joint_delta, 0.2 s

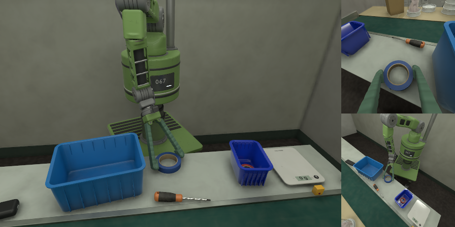R joints 31 69 125 148 50 -11, 569 -153 774, 62 9 -78, 14 -99 -1, 111. Torso joints 105. Camera 1222 -483 1407, -78 40 -48, 46 89 1

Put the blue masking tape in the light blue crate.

R501481514497495503488
